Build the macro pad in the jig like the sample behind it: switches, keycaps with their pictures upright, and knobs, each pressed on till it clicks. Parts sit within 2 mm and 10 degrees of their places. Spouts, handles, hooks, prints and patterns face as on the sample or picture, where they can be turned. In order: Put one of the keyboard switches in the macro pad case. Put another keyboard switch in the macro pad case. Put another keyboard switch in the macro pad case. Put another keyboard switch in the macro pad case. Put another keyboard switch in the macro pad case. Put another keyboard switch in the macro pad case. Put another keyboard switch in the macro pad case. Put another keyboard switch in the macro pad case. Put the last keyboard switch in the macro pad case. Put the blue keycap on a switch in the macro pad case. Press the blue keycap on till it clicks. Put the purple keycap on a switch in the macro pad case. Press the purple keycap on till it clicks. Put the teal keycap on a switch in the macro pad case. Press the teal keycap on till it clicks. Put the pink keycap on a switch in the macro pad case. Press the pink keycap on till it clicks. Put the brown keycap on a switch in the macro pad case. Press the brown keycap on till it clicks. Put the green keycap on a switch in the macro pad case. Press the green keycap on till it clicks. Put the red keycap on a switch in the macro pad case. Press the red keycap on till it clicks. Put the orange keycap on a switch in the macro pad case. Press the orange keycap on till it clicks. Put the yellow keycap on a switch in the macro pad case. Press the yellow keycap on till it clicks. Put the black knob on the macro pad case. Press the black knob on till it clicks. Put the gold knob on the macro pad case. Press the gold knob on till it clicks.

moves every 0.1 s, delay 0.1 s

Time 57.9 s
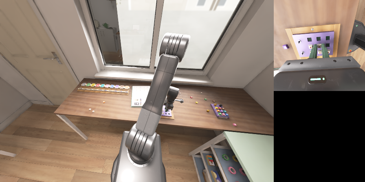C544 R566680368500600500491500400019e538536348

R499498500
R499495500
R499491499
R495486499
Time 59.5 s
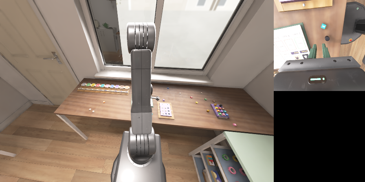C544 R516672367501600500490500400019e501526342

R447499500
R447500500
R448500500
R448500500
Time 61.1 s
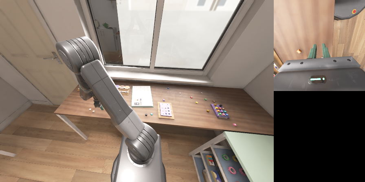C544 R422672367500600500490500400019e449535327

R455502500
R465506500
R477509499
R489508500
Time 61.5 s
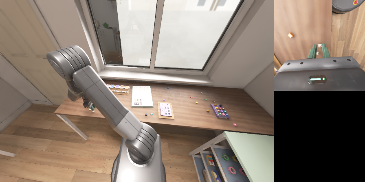C544 R402674367500600500491500400019e440542325

R497505500
R500502500
R501500499500499500500
hold
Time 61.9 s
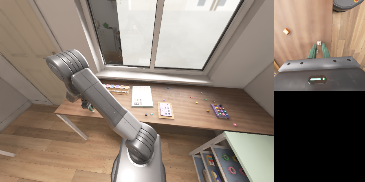C544 R399677367500600500490500400019e437544326

hold
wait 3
R502500500
hold
R501499500
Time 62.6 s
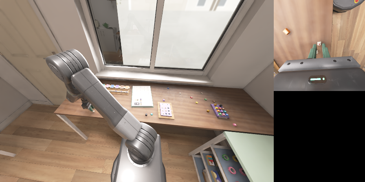C544 R399677367500600500491500400019e437544326

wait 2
R501504500
R501508500
R501511500500499500500
R501512499
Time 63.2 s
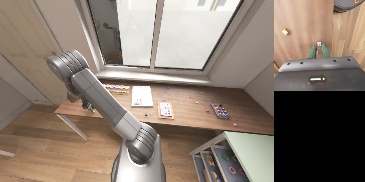C544 R399679367500600500491500400019e436546326

R501509499500499500500
R500504500
R500501500
hold
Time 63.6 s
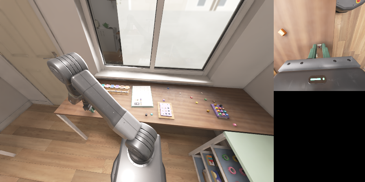C544 R399683367500600500493500400019e434548327

R501500499500500501481
hold
hold
hold
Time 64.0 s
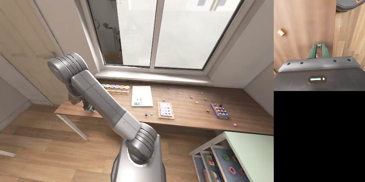C544 R399683367500600500493500400010e435548328

R501499500
R501496500
R503490499
R510482499
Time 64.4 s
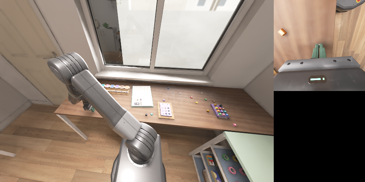C544 R399682367500600500493500400003e435548327

R519475499
R533475498
R545478497
R552486497
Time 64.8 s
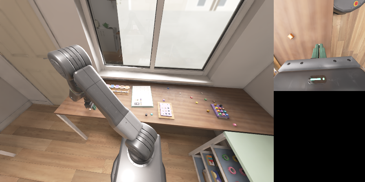C544 R410672367499600500493500400003e447536325

R555494497500501499500
R555498497
R555499497
R556499497
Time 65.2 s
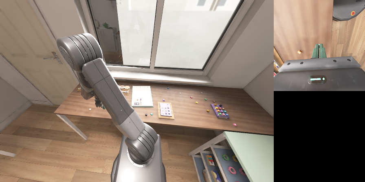C544 R431669366500600500492500400003e456531326

R556500497
R556500497
R556500497
R556499497
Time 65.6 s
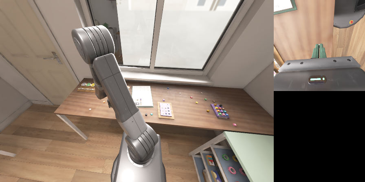C544 R456670365499600500492500400003e467526329

R555499497
R555499497
R556500497
R556500497
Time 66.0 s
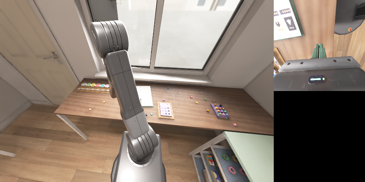C544 R480669364499600500492500400003e480524332

R555500497500501499500
R555499498
R556499498
R556500497
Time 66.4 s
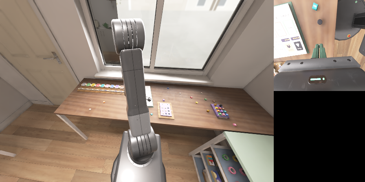C544 R505669362499600500491500400003e494523336

R556500497
R556500498
R556500498
R556499498
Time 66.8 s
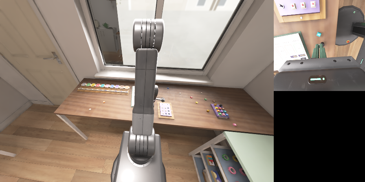C544 R529669361499600500491500400003e511523338

R555499498
R553501498
R549503498500501499500
R539505499
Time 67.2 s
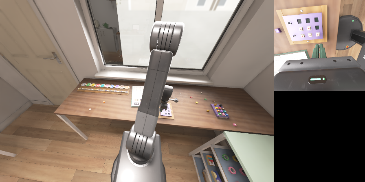C544 R553670360500600500491500400003e527525338

R526508500
R513508501
R504506500500500500500
hold
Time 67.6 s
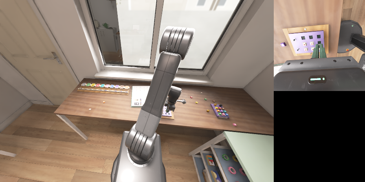C544 R566673360500600500490500400003e535529339

hold
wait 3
R498500500
hold
hold
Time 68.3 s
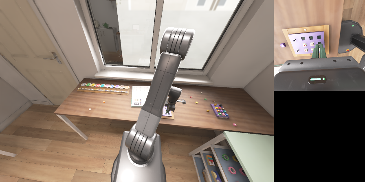C544 R566674360500600500490500400003e536530340

R499499499
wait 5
R499505499
R499510499
R500510499
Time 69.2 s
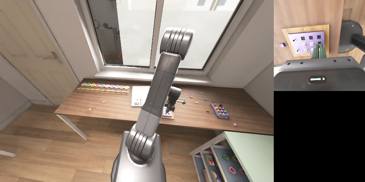C544 R566675360500600500490500400003e536530341

R500508499
R499507499
R499506500
R500507500
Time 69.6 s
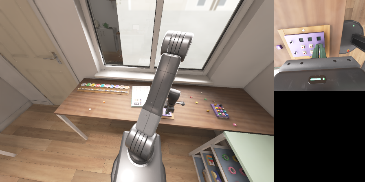C544 R566679360500600500490500400003e538534345

R500508500
R500512499
R500515500
R500515500
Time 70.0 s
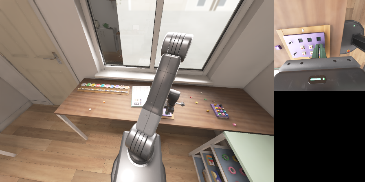C544 R566680360500600500490500400003e539534346

R500514500
R500508500
R500502500
R500501500
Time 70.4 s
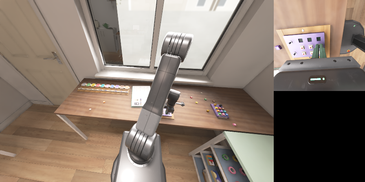C544 R566680360500600500490500400003e539534346

hold
hold
R500501500500500500516
hold
hold
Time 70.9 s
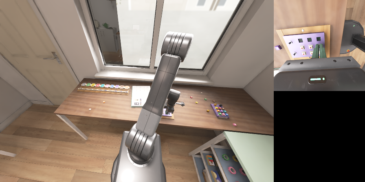C544 R566680360500600500490500400003e539534345

hold
hold
hold
R499497499
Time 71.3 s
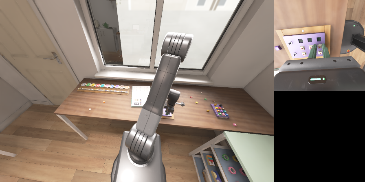C544 R566680360500600500490500400019e539534345

R499493499
R496488499
R491484500
R481484501
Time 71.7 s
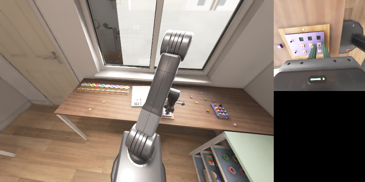C544 R565677360500600500490500400019e537532343

R467489502
R455494503
R448497503
R445499503
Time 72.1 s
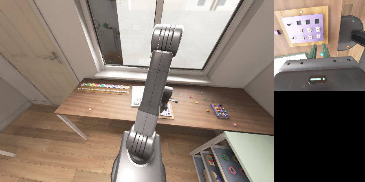C544 R549672361500600500490500400019e526527341

R444500503
R444500504
R444500504
R444500504
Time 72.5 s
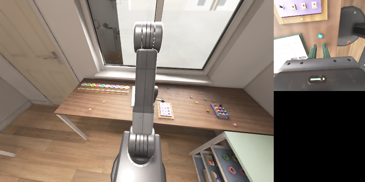C544 R524672363500600500490500400019e509525342

R444500504
R444500504
R444500504
R444500504
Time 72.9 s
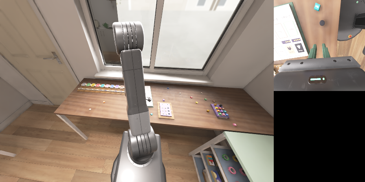C544 R497672365500600500490500400019e488525339

R444500504
R445500504
R445500504
R444500505
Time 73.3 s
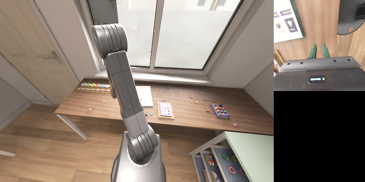C544 R475672366500600500490500400019e477526336

R444499505
R445499504
R445500504
R445500504
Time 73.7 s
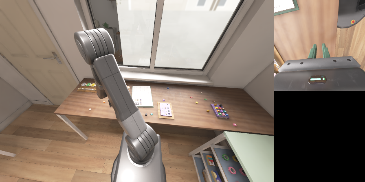C544 R450672368500600500490500400019e464529332

R445500504
R445499504
R446499504
R446499504
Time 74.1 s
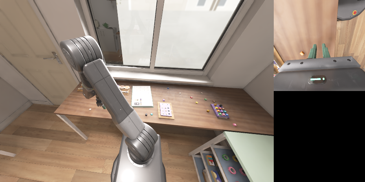C544 R425672370500600500490500400019e453534329

R446499504
R447500504
R449502504
R457505503
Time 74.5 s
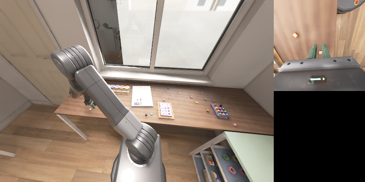C544 R401673372500600500490500400019e442541328

R469508502
R482508501
R493507500
hold
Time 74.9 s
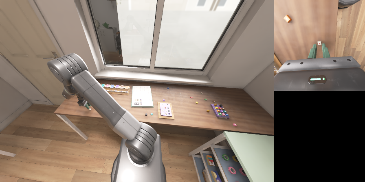C544 R389676373500600500490500400019e434549328

R501501499
hold
hold
R501499500
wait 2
R502499500
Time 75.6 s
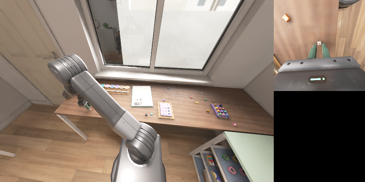C544 R389677373500600500490500400019e433550328

hold
hold
R501499499
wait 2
R501503500
R501508500501499500500
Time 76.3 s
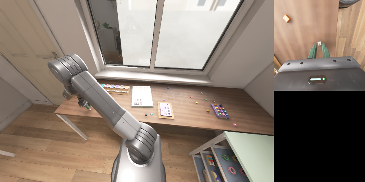C544 R389677373500600500490500400019e434550328

R500511499
R500512499
R501509500
R501504500500500500500
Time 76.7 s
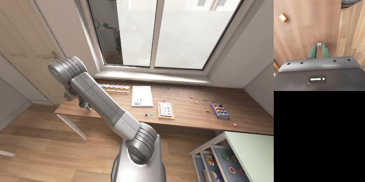C544 R389682373500600500491500400019e431553329

R501501499
hold
R501500499500500500481
hold
hold
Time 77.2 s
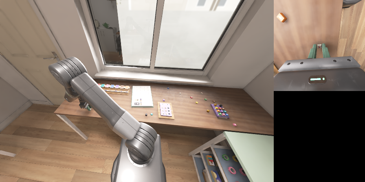C544 R389683373500600500491500400019e431553329

hold
hold
hold
R501499500
R501495500
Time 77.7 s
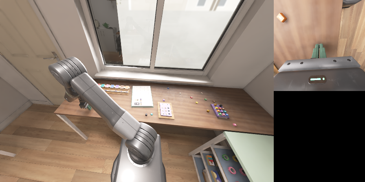C544 R389683373500600500491500400003e431553329

R502490500
R509482499
R519475499
R532474500
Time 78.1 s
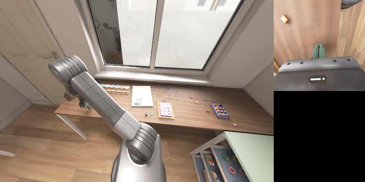C544 R391679373500600500491500400003e434550328

R543478500
R550486500
R553494500
R554498500
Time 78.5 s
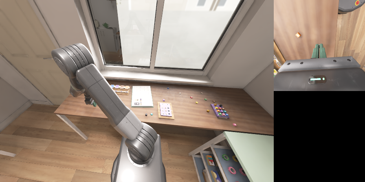C544 R408670373500600500491500400003e445539328

R554499500
R554499500
R553499500
R553500500
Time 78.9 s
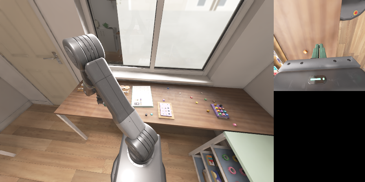C544 R432669373500600500491500400003e456532330

R554500500
R554499500
R554499499
R553499500
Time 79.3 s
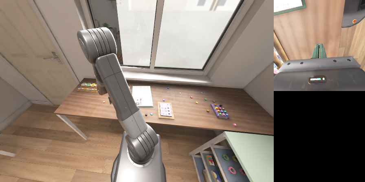C544 R456669374500600500491500400003e468528333

R554500500
R554500500
R554499500
R553499500
